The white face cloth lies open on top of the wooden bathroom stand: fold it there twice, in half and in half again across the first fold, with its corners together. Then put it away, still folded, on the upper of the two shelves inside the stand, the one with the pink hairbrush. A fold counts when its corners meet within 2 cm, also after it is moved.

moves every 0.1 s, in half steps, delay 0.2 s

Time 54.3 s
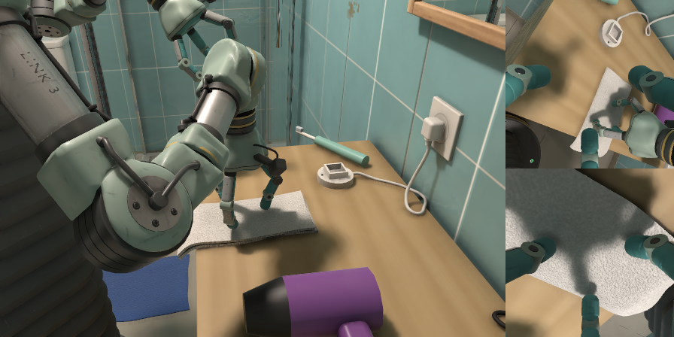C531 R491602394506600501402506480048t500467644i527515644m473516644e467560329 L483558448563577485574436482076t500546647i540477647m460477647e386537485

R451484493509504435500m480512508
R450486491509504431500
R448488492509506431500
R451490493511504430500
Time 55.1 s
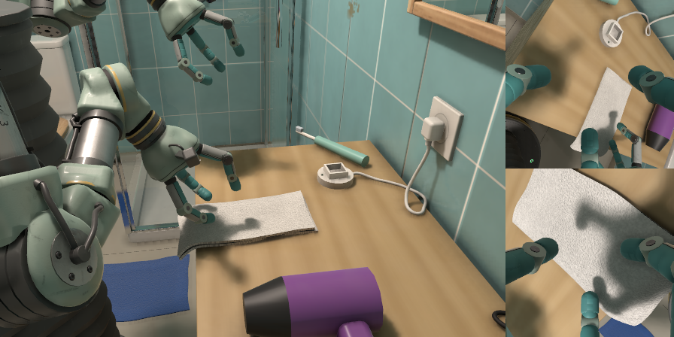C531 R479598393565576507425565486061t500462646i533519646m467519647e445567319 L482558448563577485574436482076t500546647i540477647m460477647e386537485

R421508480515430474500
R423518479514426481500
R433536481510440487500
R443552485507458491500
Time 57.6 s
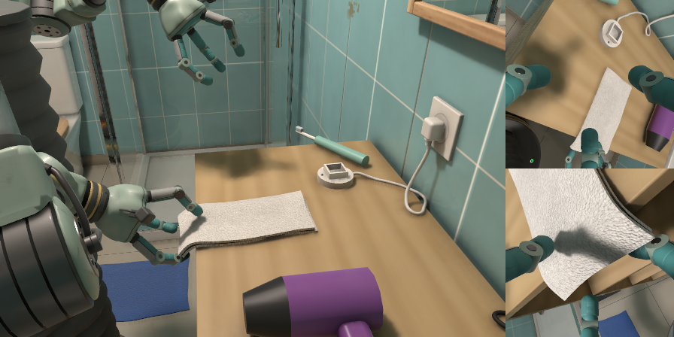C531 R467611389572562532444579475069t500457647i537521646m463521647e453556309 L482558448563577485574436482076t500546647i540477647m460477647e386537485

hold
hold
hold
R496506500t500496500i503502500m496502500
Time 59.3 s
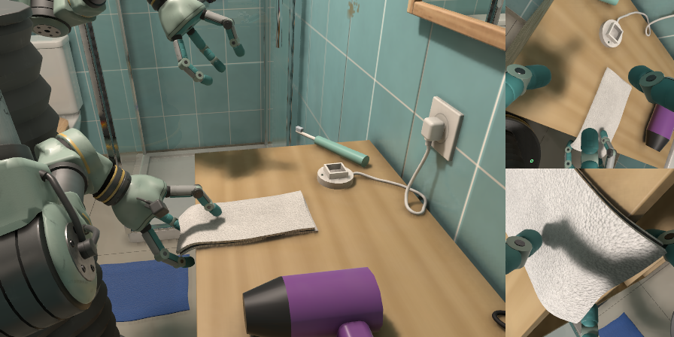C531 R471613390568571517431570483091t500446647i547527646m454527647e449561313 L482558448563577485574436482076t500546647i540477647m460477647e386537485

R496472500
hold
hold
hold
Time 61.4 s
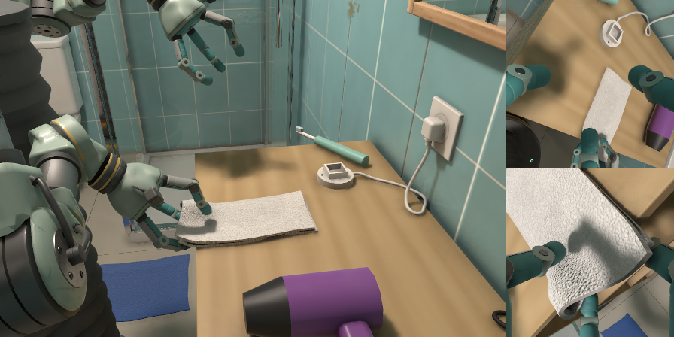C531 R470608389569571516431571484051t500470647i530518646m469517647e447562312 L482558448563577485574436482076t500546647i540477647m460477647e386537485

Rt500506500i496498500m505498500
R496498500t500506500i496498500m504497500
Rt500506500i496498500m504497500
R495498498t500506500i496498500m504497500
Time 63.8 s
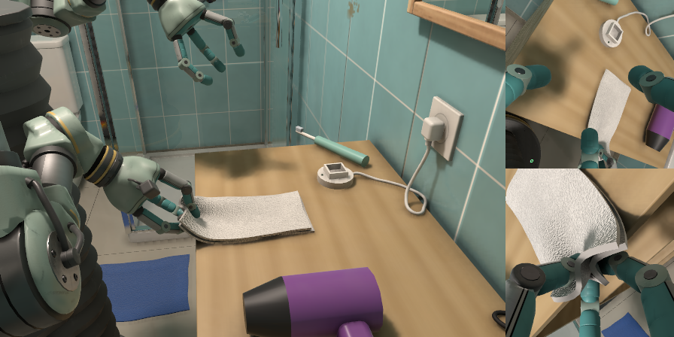C531 R469605389569571516431571484008t500491647i509507647m487508646e446562312 L482558448563577485574436482076t500546647i540477647m460477647e386537485

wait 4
R505492502497500512500e520496506
R514488503494502527500e528494510
R524480505490502542500e531498517
R528476505488504553500m538477464e527504523
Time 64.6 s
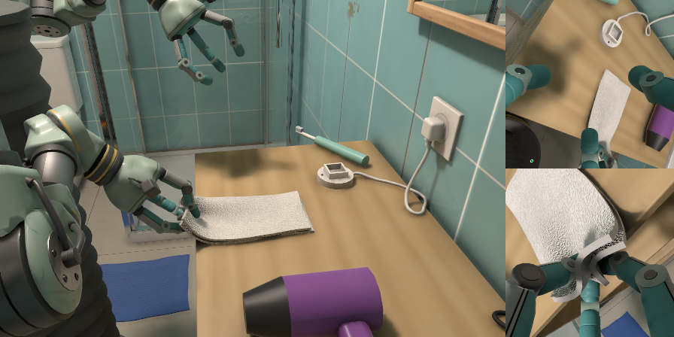C531 R470605389565574515428567483008t500491647i509507647m487508646e448562312 L482558448563577485574436482076t500546647i540477647m460477647e386537485

R524470505489504559500t500533475
R518468505488504562500i463476461
R511462506488502564500e593470538
R509454505487502566500e637428534
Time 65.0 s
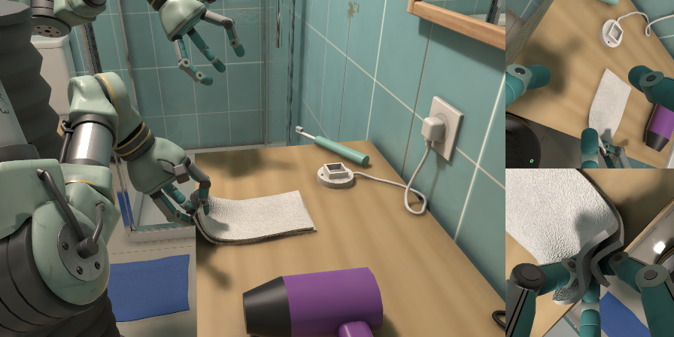C531 R474602390542590508411543482007t500492646i509508647m487509646e452562316 L483558448563577485574436482076t500546647i540477647m460477647e386537485

R507436501486502569500e662390528
R502410499485502572500e662366526
R494382496486502567500e641358524
R485362496488502558500e618360521 L496496500
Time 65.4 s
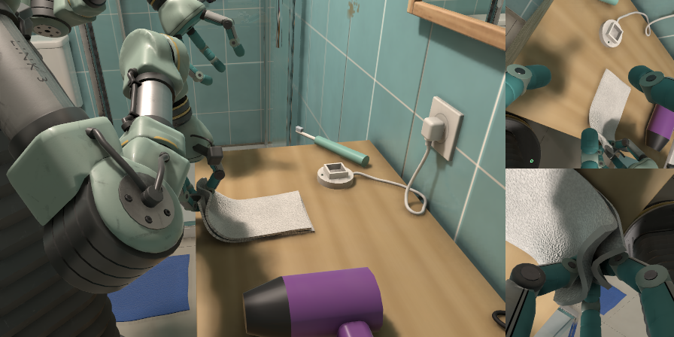C531 R475594391508600502402509480007t500492646i508508647m487509647e474549321 L483558448563577485574436482076t500546647i540477647m460477647e386537485

R478356494489502546500e593370519
R472358495492502536500e572384519
R467368495494502531500
R465380494494502527500
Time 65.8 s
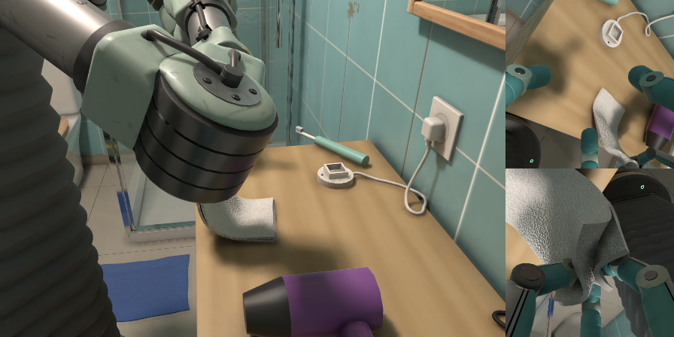C531 R472574390482598497404481481007t500493646i508508647m487509647e490529324 L482558448563577485574436482076t500546647i540477647m460477647e386537486

R465412494496500521500
R472464495497500514500
R480514498
R488548498499500503500
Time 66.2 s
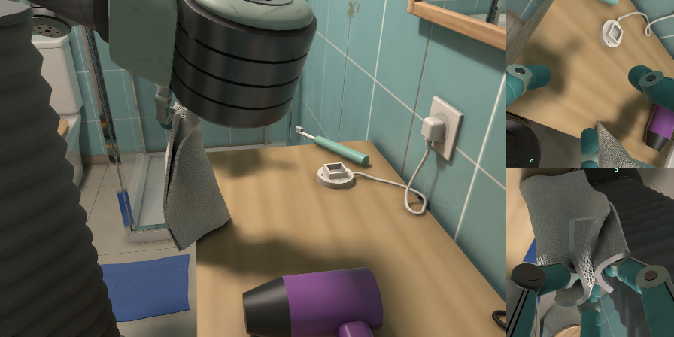C531 R468559389470595494406470482007t500493645i508509647m487509647e495518325 L482558448563577485574436482076t500546647i540477647m460477647e386537486

R507552501501500493500
R534538503504500479500e488530497
R560522507506500465500
R576512509508500457500
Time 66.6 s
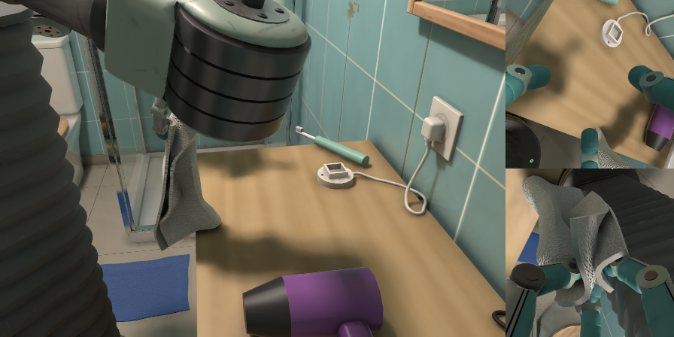C531 R468566389472596495406471482007t500493645i508509647m487509647e493522324 L482558448563577485574436482076t500546647i540477647m460477647e386537486

R583510510509500455500
R585516509509500455500
R583524510510502452500e479540496
R578532510510500452500
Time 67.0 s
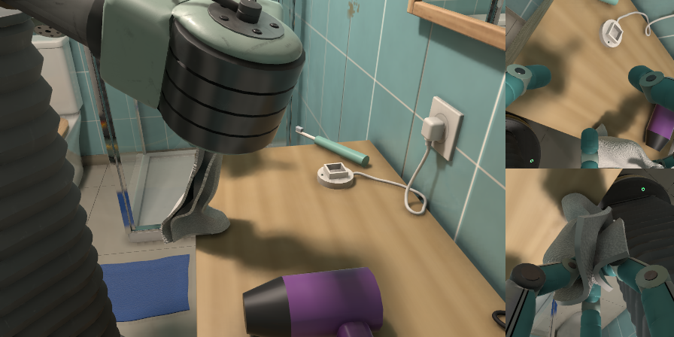C531 R481568391494600499402494481007t500493646i508508647m487509647e492524324 L482558448563577485574436482076t500546647i540477647m460477647e386537486

R574536509510500452500
R569540507509500455500
R560540507508500457500
R550536505507502462500
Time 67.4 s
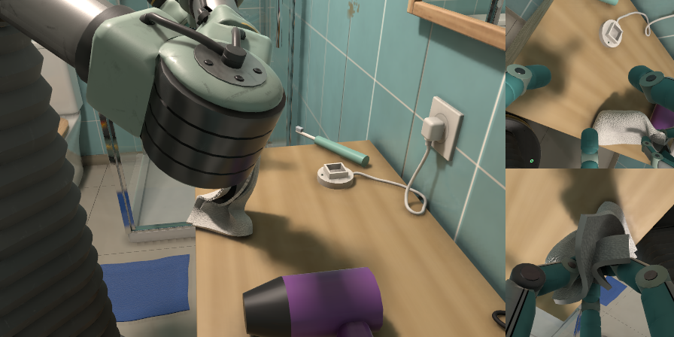C531 R494574393518598504404519481007t500492646i508508647m487509646e487533323 L482558448563577485574436482076t500546647i540477647m460477647e386537486

R538528501504502470500e446576502
R522516499e460554504
R508506499502500488500e477532503
hold
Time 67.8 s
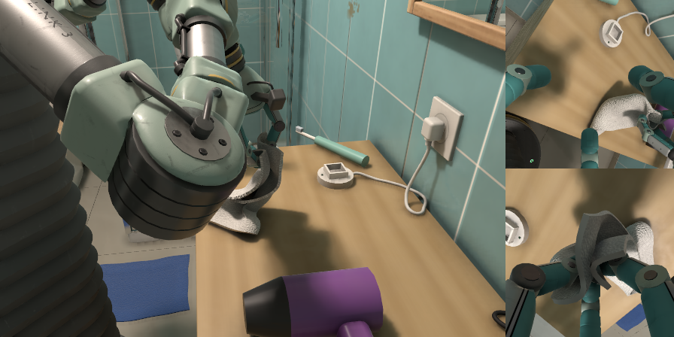C531 R502579394535594507408535482007t500492646i508508647m487509646e479544322 L482558448563577485574436482076t500546647i540477647m460477647e386537486

hold
hold
hold
hold
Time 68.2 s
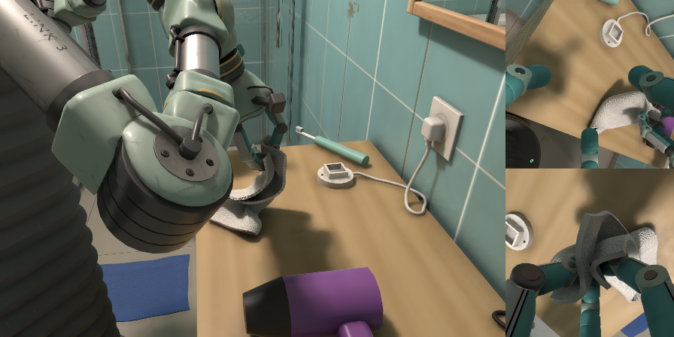C531 R502580393537593507409537482007t500492646i508508647m487508646e478545322 L482558448563577485574436482076t500546647i540477647m460477647e386537486

R489482500499500507500
R482464499497500514500
R471442497496500526500
R463426496493500534500
R460418493492500536500
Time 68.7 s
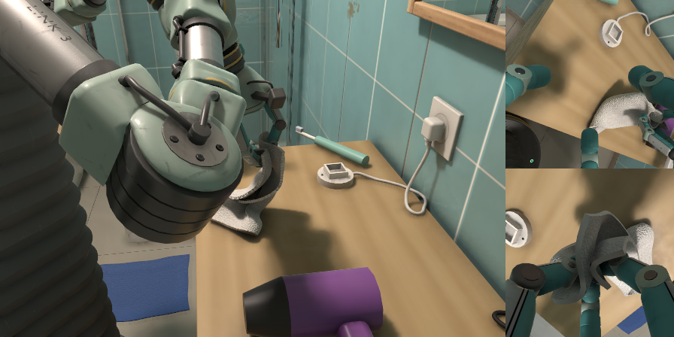C531 R500576394531595507407532482007t500492646i508508647m487509646e483539322 L482558448563577485574436482076t500546647i540477647m460477647e386537486

R462414493493502534500e555400511
R466414493494502531500
R469416494495502528500
R474426496494500527500
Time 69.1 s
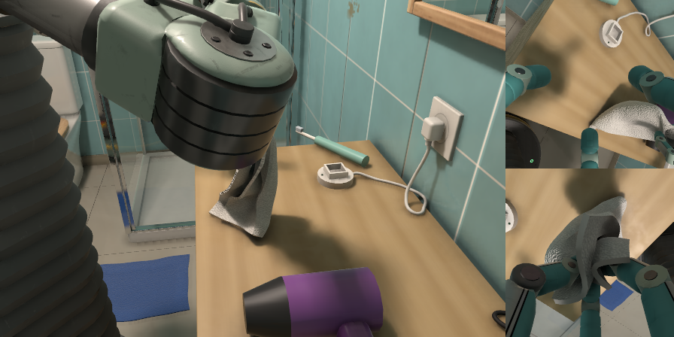C531 R495564393514599503403514481007t500492646i508508647m487509646e493523324 L483558448563577485574436482076t500546647i540477647m460477647e386537486

R480438498496500521500
R486458497497500514500
hold
hold
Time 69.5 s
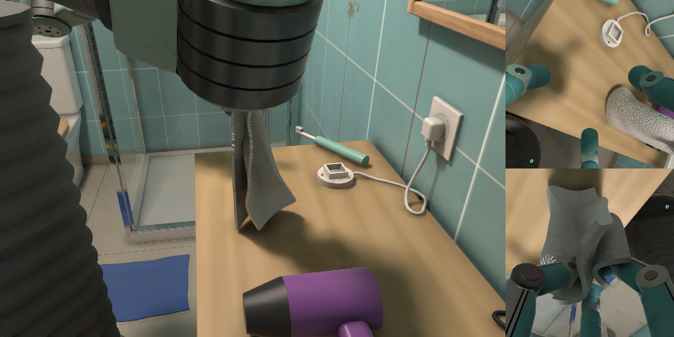C531 R491554392502600500402502481007t500493646i508508647m487509646e496513325 L482558448563577485574436482076t500546647i540477647m460477647e386537486

hold
R496496500501500502500
hold
hold
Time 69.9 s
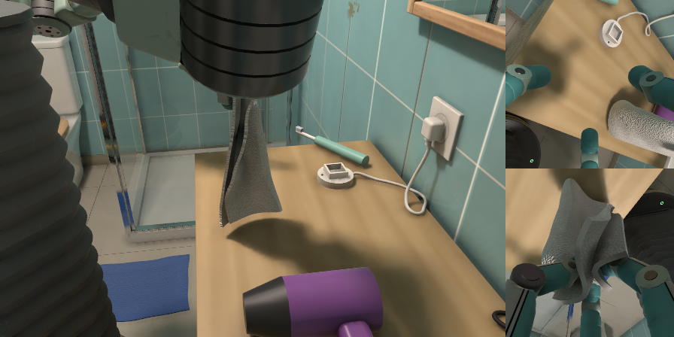C531 R491553392500600500402501481007t500493646i508508647m487509646e497513325 L482558448563577485574436482076t500546647i540477647m460477647e386537486

hold
hold
hold
hold
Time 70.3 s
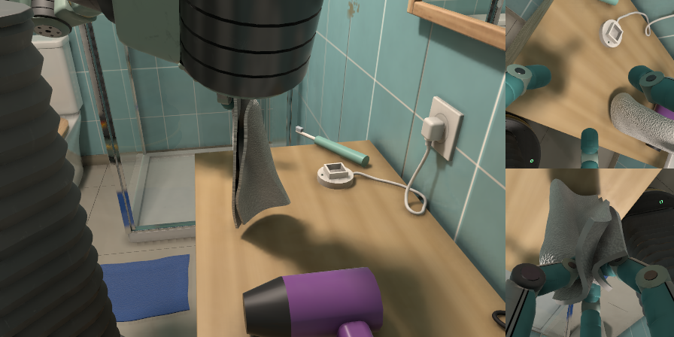C531 R491553392500600500402500481007t500493646i508508647m487509646e497513325 L482558448563577485574436482076t500546647i540477647m460477647e386537486

hold
hold
hold
hold
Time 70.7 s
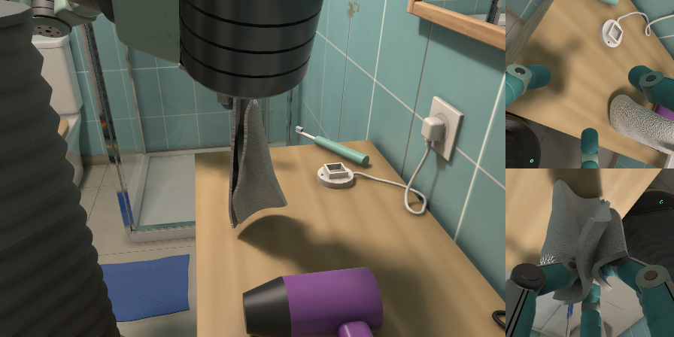C531 R491553392500600500402500481007t500493646i508508647m487509646e497513325 L482558448563577485574436482076t500546647i540477647m460477647e386537486

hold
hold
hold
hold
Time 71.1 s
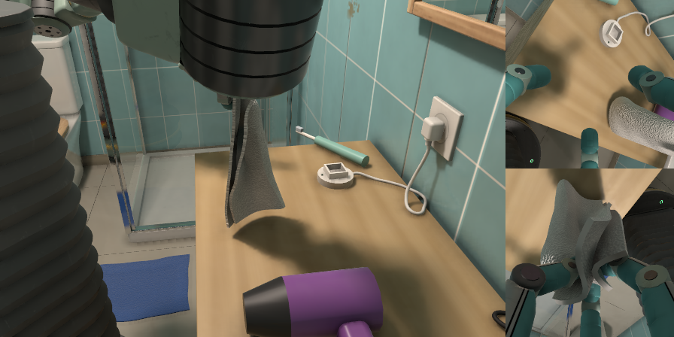C531 R491553392500600500402500481007t500493646i508508647m487509646e497513325 L482558448563577485574436482076t500546647i540477647m460477647e386537486

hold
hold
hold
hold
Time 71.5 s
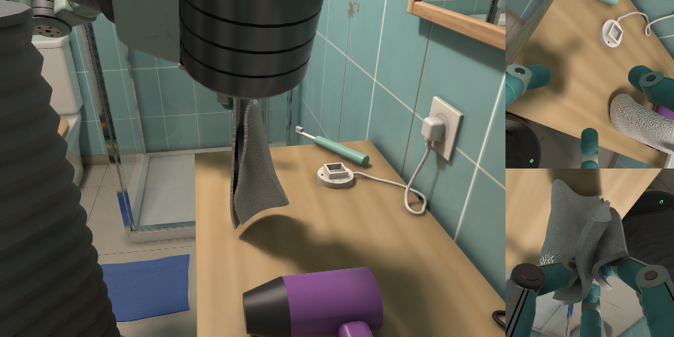C531 R491553392500600500402500481007t500493646i508508647m487509646e497513325 L482558448563577485574436482076t500546647i540477647m460477647e386537486

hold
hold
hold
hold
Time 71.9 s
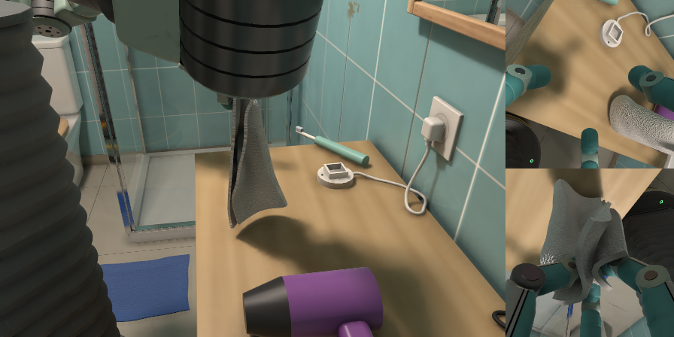C531 R491553392500600500402500481007t500493646i508508647m487509646e497513325 L482558448563577485574436482076t500546647i540477647m460477647e386537486

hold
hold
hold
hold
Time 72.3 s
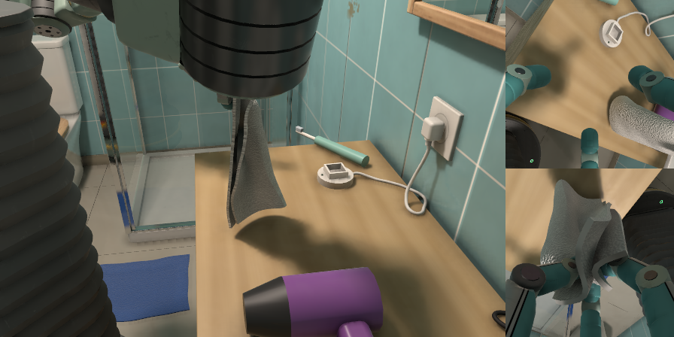C531 R491553392500600500402500481007t500493646i508508647m487509646e497513325 L482558448563577485574436482076t500546647i540477647m460477647e386537486

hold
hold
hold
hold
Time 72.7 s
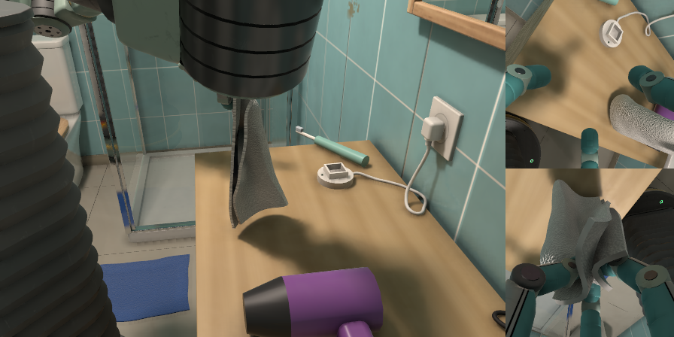C531 R491553392500600500402500481007t500493646i508508647m487509646e497513325 L482558448563577485574436482076t500546647i540477647m460477647e386537486

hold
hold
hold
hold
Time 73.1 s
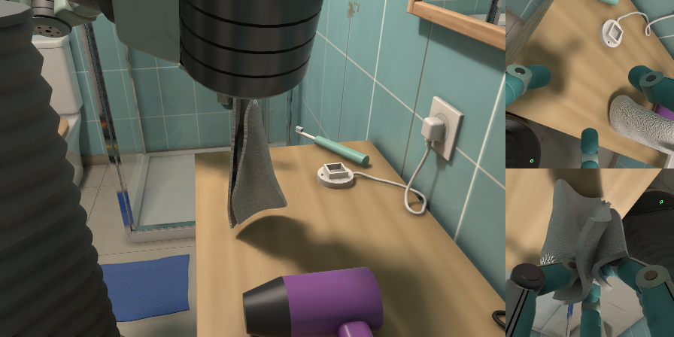C531 R491553392500600500402500481007t500493646i508508647m487509646e497513325 L482558448563577485574436482076t500546647i540477647m460477647e386537486

R494498501498514501500
R490498502498532501500
R485498505499554503500
R481498506499572503500
R477498508499584503500e506494508
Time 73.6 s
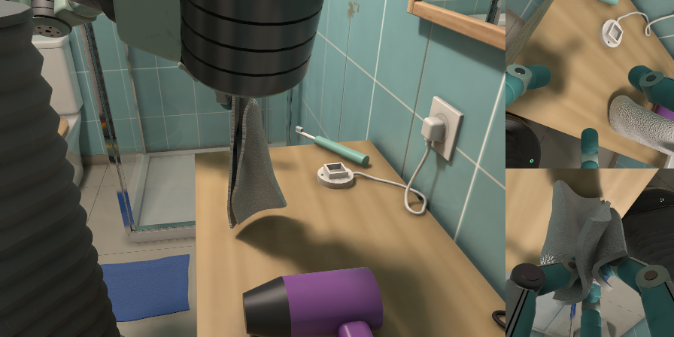C531 R490553392500600500401499490007t500493646i508508647m487509646e497512325 L482558448563577485574436482076t500546647i540477647m460477647e386537486

R475498507499588503500e505498511
R475498507497590503500e506494515
R475500507497590503500e507492510
R475500509497592503500e507492512
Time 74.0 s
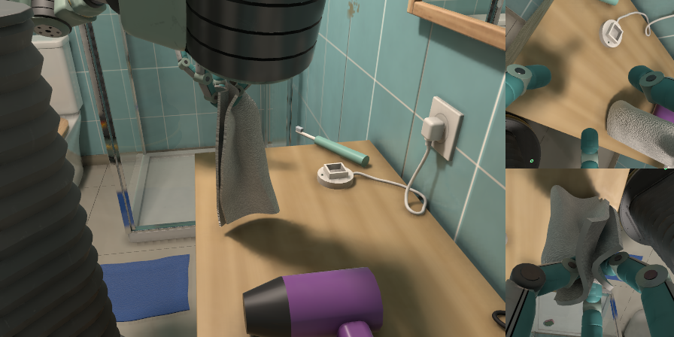C531 R487554394498600500407498537007t500492646i509507647m488511646e498510326 L482558448563577485574436482076t500546647i540477647m460477647e386537486

R475498509497592503500e506496513
R475498509497592503500
R475498507495592504500
R475498507495592504500
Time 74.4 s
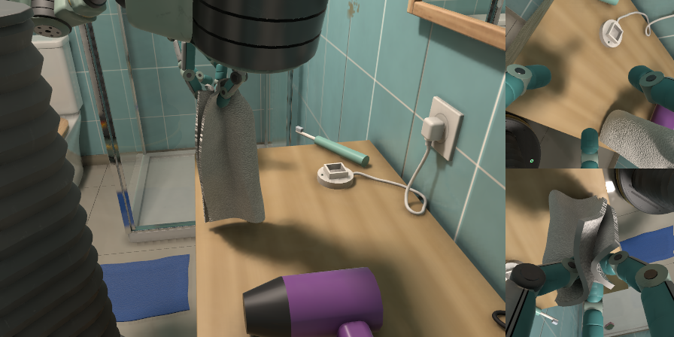C531 R484554395496600499431498572007t500492646i509507647m489511646e499509328 L482558448563577485574436482076t500546647i540477647m460477647e386537486

R475500507494590502500
R477498508496578502500
R481498506496564502500
R486498504498542501500
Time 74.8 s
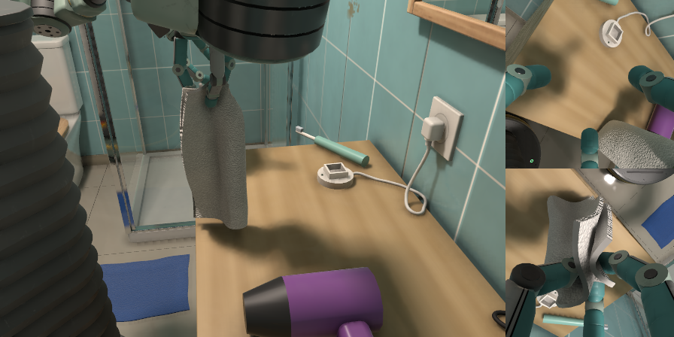C531 R480554396494600499472499596007t500492646i510506647m490512646e500508329 L482558448563577485574436482076t500546647i540477647m460477647e386537486

R492498501498524501500
hold
hold
hold
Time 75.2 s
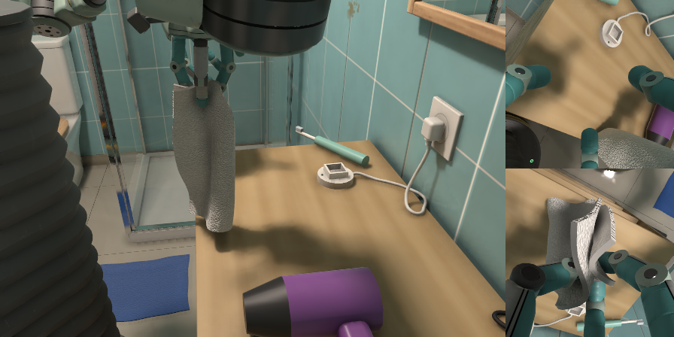C531 R479554396493600499495500600007t500492646i510506647m491512646e500507330 L482558448563577485574436482076t500546647i540477647m460477647e386537486

R496496500
hold
hold
hold
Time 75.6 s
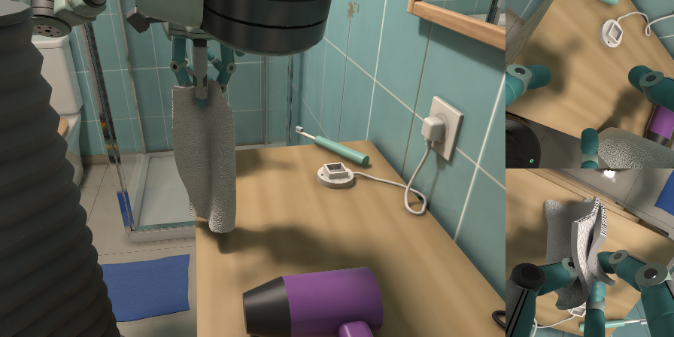C531 R479554396493600499496501600007t500492646i510506647m491512646e500507330 L482558448563577485574436482076t500546647i540477647m460477647e386537486

hold
hold
hold
hold
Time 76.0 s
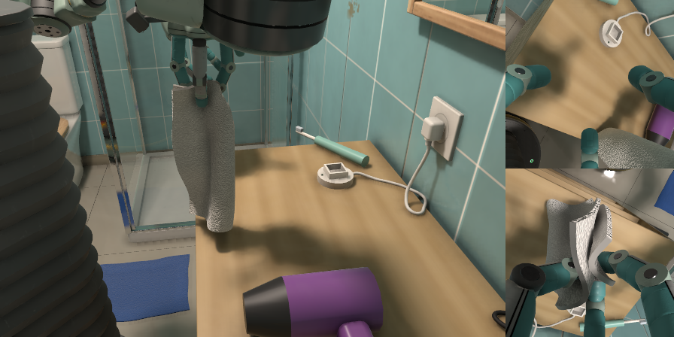C531 R479554396493600499496501600007t500492646i510506647m491512646e500507330 L482558448563577485574436482076t500546647i540477647m460477647e386537486

hold
hold
hold
hold
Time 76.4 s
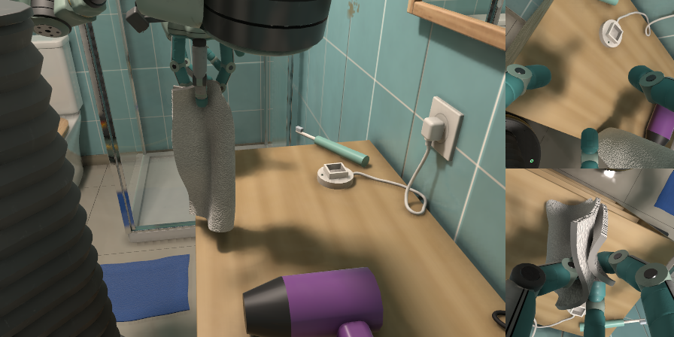C531 R479554396493600499496501600007t500492646i510506647m491512646e500507330 L482558448563577485574436482076t500546647i540477647m460477647e386537486

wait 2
R497496497500494500500
R497496497502486499500
R496496495502478499500
R496496495502470499500
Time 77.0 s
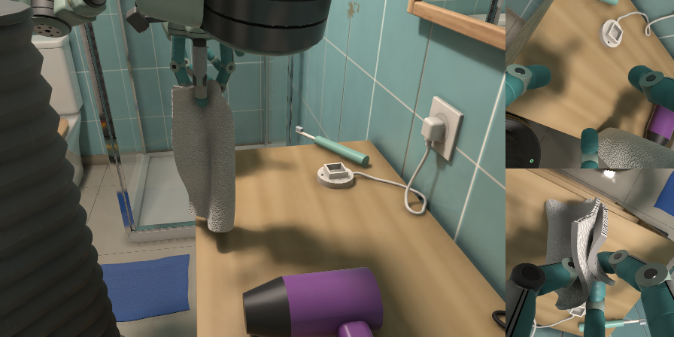C531 R479554396493600499493500600007t500492646i510506647m491512646e500507330 L482558448563577485574436482076t500546647i540477647m460477647e386537486

R497496493503462501500
R497496493503454501500
R496498491504448500500
R496498491504442500500e495510493
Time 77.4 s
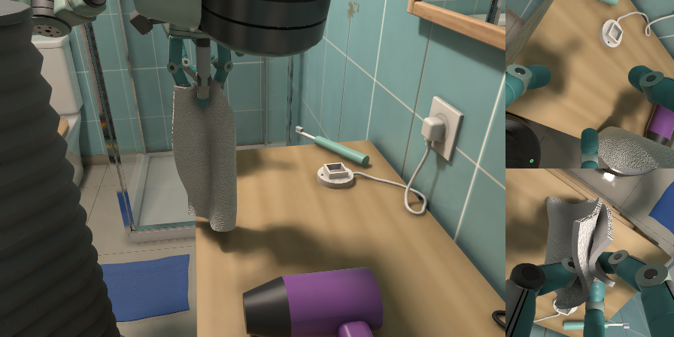C531 R479554395493600499475499597007t500492646i510506647m490512646e500507329 L482558448563577485574436482076t500546647i540477647m460477647e386537486

R496496491504436500500e496512491
R495496489504432500500
R497496488504428500500
R497496488504424500500
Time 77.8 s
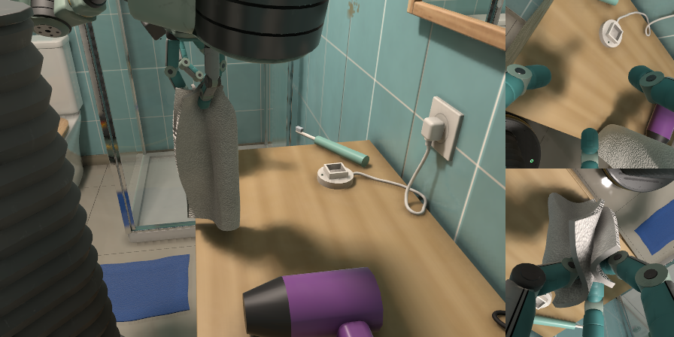C531 R479554394493600499446497584007t500492646i509507647m489511646e499508328 L482558448563577485574436482076t500546647i540477647m460477647e386537486

R497496488504422500500
R496496486504420500500
R496496486506420499500
R496496486506422499500e492512491
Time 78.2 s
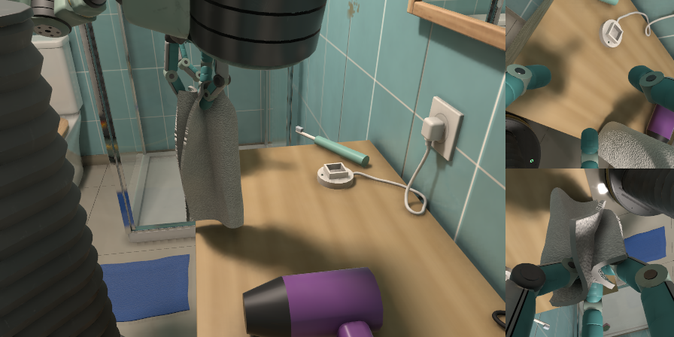C531 R479554392493600499417494555007t500492646i509507647m488510646e498508326 L482558448563577485574436482076t500546647i540477647m460477647e386537486

R495496489506424499500e493512490
R495496489504426500500e495512493
R495496489504428500500e495510493
R497496488504432500500
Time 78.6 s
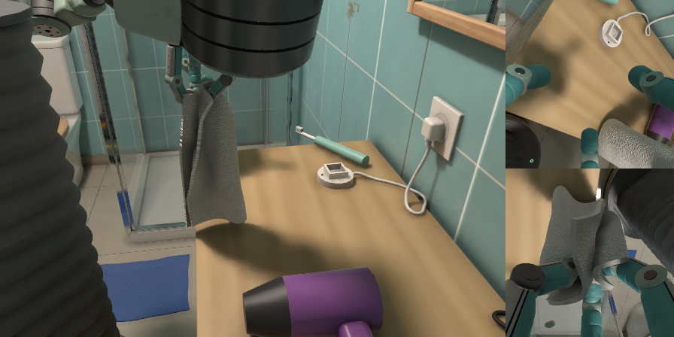C531 R478554390493600500402493518007t500492646i508507647m488509646e497509324 L482558448563577485574436482076t500546647i540477647m460477647e386537486

R495496489504438500500
R496496491504442498500
R497496493502450499500
R497498493502456499500
